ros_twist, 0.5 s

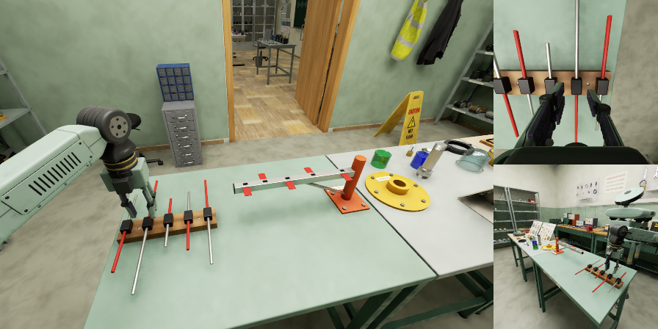R 663 210 871, 0 -1 -100, -7 100 -1, 39. Base. Camera 243 -12 1295, 80 -11 -58, -14 -99 0

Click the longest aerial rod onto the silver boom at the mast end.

twist: {linear: {x: 0.001, y: 0.004, z: -0.018}, angular: {x: 0.00, y: 0.01, z: 0.00}}
gripper: {position: 0.040}
cmd_vel: {linear: {x: 0.000, y: 0.000}, angular: {z: 0.000}}
